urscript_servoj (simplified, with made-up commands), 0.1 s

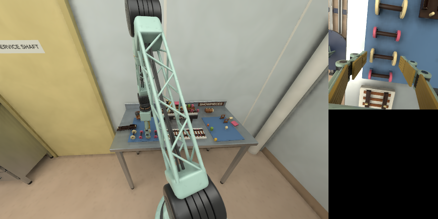R joints 34 40 122 0 19 -73, 562 -353 969, -1 1 -100, 63 -78 -1, 93. Torso joints 244. Base. Camera 31 138 1691, 48 -67 -57, -81 -58 0
servoj([0.5869, 0.6983, 2.1270, 0.0040, 0.3250, -1.2726])
rq_move(121)
set_torso([0.244])
set_base([0.000, 0.000, 0.0000])

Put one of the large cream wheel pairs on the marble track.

servoj([0.5850, 0.7253, 2.1340, -0.0027, 0.2820, -1.2643])
set_base([0.000, 0.000, -0.0001])
